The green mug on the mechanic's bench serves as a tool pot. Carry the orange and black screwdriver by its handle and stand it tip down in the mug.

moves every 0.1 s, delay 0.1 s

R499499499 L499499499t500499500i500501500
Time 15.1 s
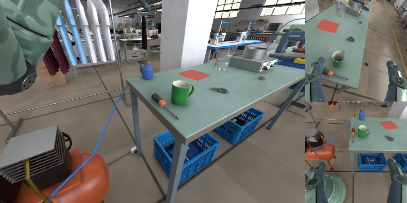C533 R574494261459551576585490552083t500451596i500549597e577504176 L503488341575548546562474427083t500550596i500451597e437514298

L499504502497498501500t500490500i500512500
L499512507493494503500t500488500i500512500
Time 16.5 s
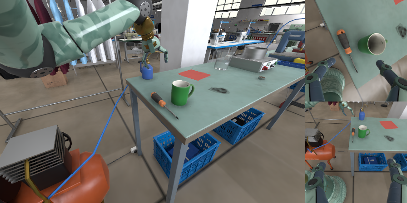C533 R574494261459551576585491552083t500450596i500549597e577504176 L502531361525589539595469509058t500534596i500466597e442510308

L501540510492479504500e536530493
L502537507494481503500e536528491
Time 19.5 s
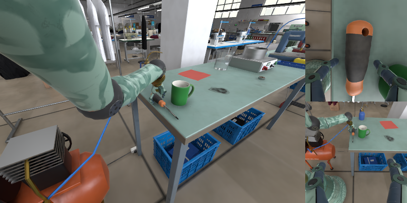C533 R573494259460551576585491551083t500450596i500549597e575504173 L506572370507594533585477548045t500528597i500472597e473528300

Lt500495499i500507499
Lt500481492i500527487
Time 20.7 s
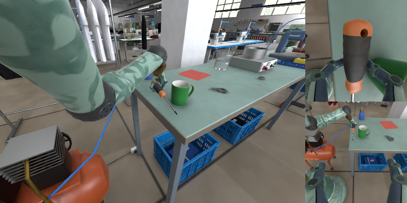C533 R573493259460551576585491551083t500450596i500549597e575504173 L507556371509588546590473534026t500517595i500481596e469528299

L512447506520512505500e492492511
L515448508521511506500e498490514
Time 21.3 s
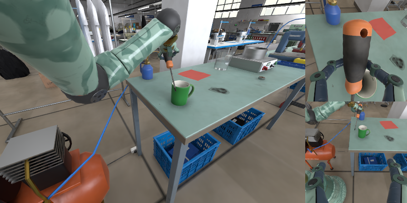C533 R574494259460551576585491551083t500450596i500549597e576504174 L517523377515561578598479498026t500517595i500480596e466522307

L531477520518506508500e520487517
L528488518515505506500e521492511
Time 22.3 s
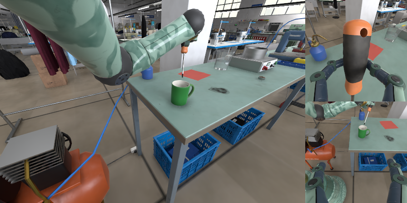C533 R573493258460551576585491551083t500450596i500549597e575504173 L534513389517534592598497483026t500517595i500480596e477517314

L497523491
L497531489499501501500
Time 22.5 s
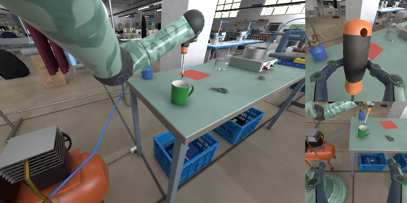C533 R573493259460551576585491551083t500450596i500549597e575504173 L534515388517535592598497483026t500517595i500480596e477518313

L499534489499501501500e496510489
L499536489499500502500e498509489
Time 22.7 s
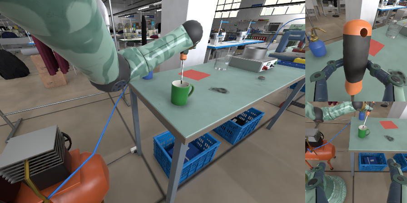C533 R573493258460551576585491551083t500450596i500549597e575504173 L534522386517536592598498482026t500517595i500480596e476520311

L499535489
L499530490e504512485
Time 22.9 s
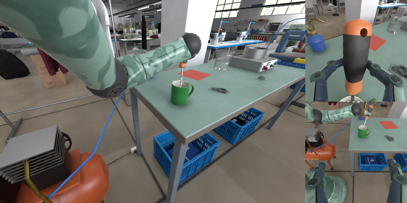C533 R573493259460551576585491551083t500450596i500549597e575503173 L534529384517537592598499482026t500517595i500480596e475522309

L498523491500501500500e506512484
L498515493
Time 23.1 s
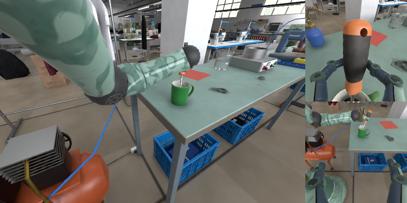C533 R573494259460551576585491551083t500450596i500549597e575504173 L534537382517537591598499482026t500517595i500480596e475525305

L499508496
L499503498
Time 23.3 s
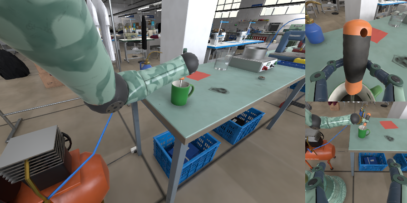C533 R573494258460551576585491551083t500450596i500549597e575504173 L533540381517537591598500481026t500517595i500480596e476527302

hold
hold
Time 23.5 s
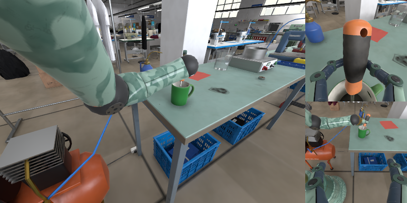C533 R573494259460551576585491551083t500450596i500549597e575504173 L533541380517537591598500481026t500517595i500480596e476527302

hold
Lt500480491i500532483
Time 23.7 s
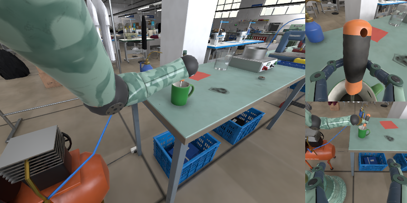C533 R573494259460551576585491551083t500450596i500549597e575504173 L533542380517537591598500481026t500517595i500480596e476527302

Lt500501500i500503500
Lt500502500i500498500
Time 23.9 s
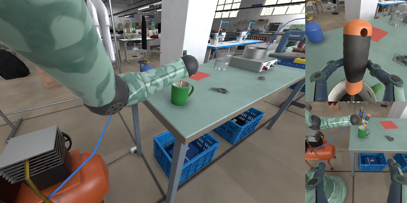C533 R573494259460551576585491551083t500450596i500549597e575504173 L533541380517537591598500481027t500518595i500480596e476527302

Lt500503500i500496500
Lt500509500i500490500
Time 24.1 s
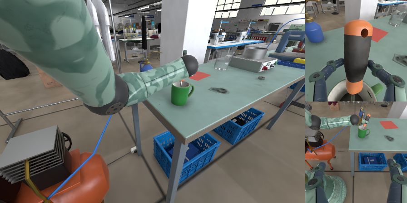C533 R573494259460551576585491551083t500450596i500549597e575504173 L533541380517537591598500481031t500520595i500478596e476527302

Lt500510501i500490500
Li500494500
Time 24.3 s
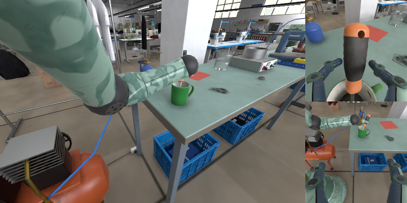C533 R573494259460551576585491551083t500450596i500549597e575504173 L533541380517537591598500481041t500525595i500473596e476527302

Li500498500
hold
hold
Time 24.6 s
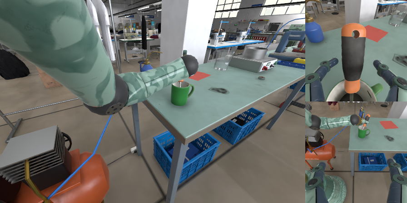C533 R573494259460551576585491551083t500450596i500549597e575504173 L533541380517537591598500481050t500530596i500470596e476527302

L498497495
L497493488
L495486479
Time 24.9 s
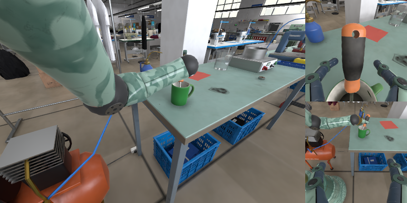C533 R573494259460551576585491551083t500450596i500549597e575504173 L533541380517537591598500481050t500530596i500470596e475527302

L494478471
L494473467
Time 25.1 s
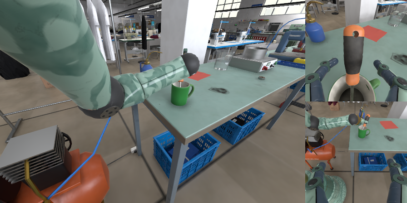C533 R573494259460551576585491551083t500450596i500549597e575504173 L532539376517537591598499481050t500530596i500470596e473528300

L494470468e490503494
L494471472e493501497
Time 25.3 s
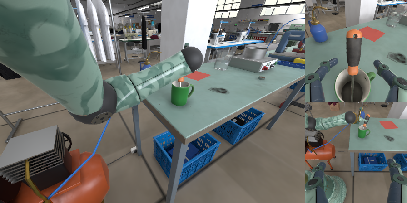C533 R573494258460551576585491551083t500450596i500549597e575504173 L531533369518537591598499481050t500530596i500470596e470530297

L495475478e497500498
L497482486e500500499
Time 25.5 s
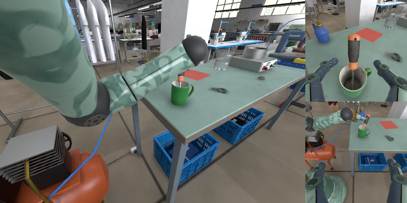C533 R573493259460551576585491551083t500450596i500549597e575504174 L530527363517537591598499481050t500530596i500470596e468530297

L498492494
R499500499
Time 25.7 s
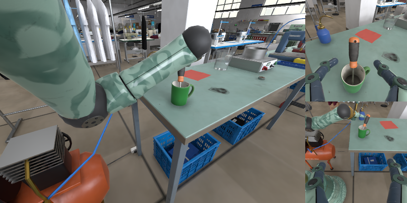C533 R574494259460551576585491551083t500450596i500549597e575504174 L529523359517537591598499481050t500530596i500470596e468530296

hold
L499499499
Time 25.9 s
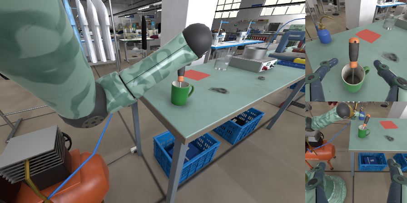C533 R574494259460551576585491551083t500450596i500549597e575504174 L529523359517537591598499481050t500530596i500470596e468530296

hold
hold
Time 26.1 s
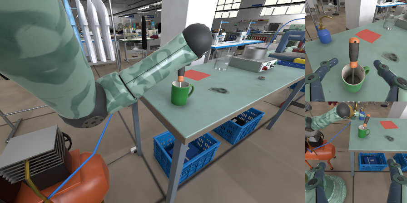C533 R573494258460551576585491551083t500450596i500549597e575504173 L529523359517537591598499481050t500530596i500470596e468530296

hold
hold
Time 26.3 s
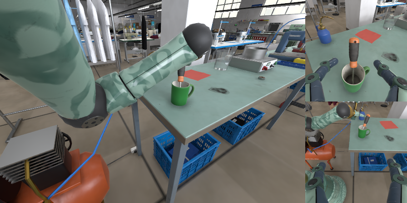C533 R573494258460551576585491551083t500450596i500549597e575504174 L529522359517537591598499481050t500530596i500470596e468530296

hold
hold
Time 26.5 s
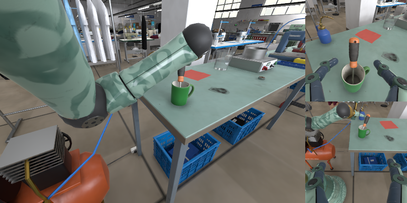C533 R573494258460551576585491551083t500450596i500549597e575504173 L529523359517537591598499481050t500530596i500470596e468530296

done
